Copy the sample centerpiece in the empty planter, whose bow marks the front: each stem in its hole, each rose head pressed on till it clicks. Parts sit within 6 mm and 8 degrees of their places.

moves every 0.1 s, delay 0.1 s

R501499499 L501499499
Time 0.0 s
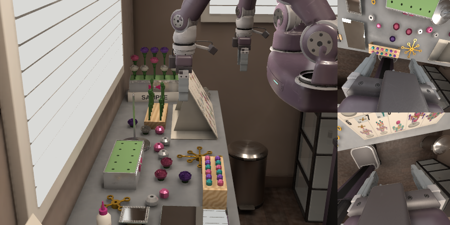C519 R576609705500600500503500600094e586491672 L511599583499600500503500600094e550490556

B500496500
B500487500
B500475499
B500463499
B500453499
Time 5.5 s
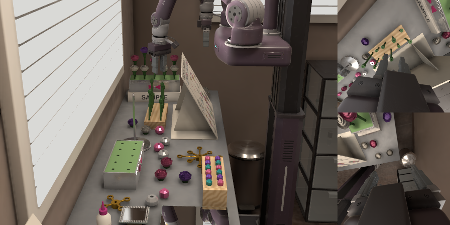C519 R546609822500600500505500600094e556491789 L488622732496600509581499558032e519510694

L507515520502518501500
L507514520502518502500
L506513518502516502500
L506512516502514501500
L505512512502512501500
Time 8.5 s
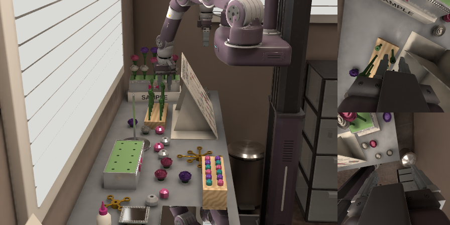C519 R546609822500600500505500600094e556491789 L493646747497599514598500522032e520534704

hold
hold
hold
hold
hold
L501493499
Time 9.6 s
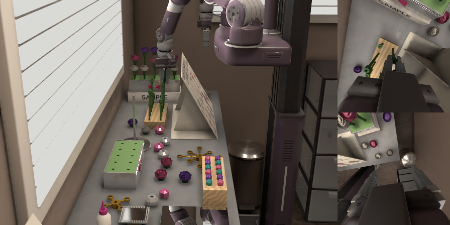C519 R546609822500600500505500600094e556491789 L493635747497599514598500522013e522522702

L500450498
L499445495
L497446485500498500500
L494452473500497500500
L491464460499495500500
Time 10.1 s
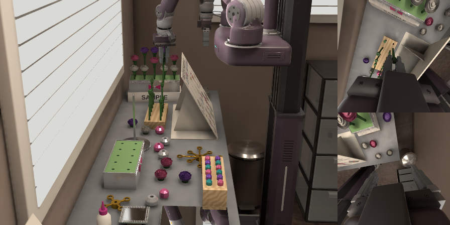C519 R546609822500600500505500600094e556491789 L492608743496599515597500524013e525501693

L489476450499494500500
L488486445499493499500
L487489444499492499500
L487491444499492500500
L487492444499493500500
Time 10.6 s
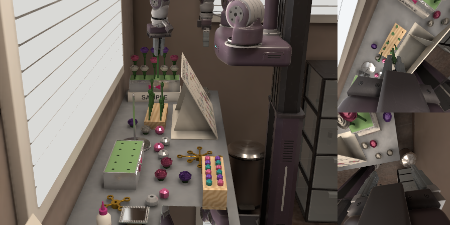C519 R546609822500600500505500600094e556491789 L486598717495599514594500535013e524488676

L487492443499493500500
L487492443499492500500
L487492442499492500500
L487492442499493500500
L487492443499493500500
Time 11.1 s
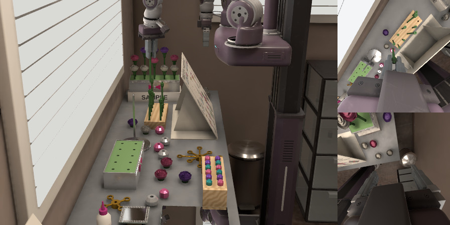C519 R546609822500600500505500600094e556491789 L479594687494599513588499547013e522483659

L487492444499492500500
L487492443499492500500
L487492443499493500500
L486492443499493500500
L486492443499492500500
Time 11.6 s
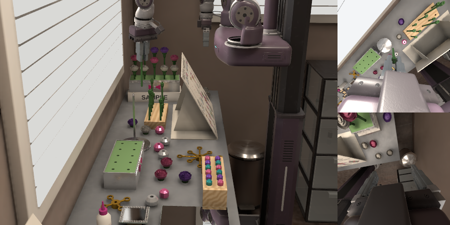C519 R546609822500600500505500600094e556491789 L472590658492599513581499558013e521480644

L486492442499492500500
L486492443499493500500
L487492443499493500500
L487493443499492500500
L487492443499492501500
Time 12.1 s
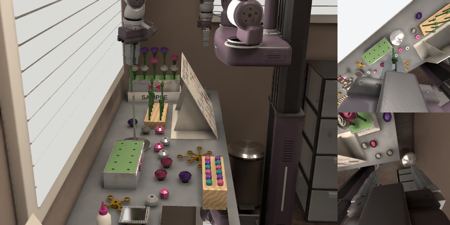C519 R546609822500600500505500600094e556491789 L465586629491599511573499569013e520482630

L487492443499492500500
L486492443499493500500
L486493442499493501500
L486494443498492502500
L486496443497492504500
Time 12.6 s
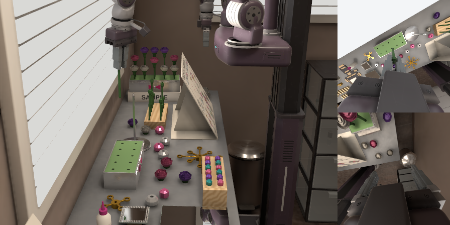C519 R546609822500600500505500600094e556491789 L458582599489599510563499578013e516488617

L486506445497493505500
L488520451497494504500
L492537466499495501500
L497550481500497499500
L500556492501499497500
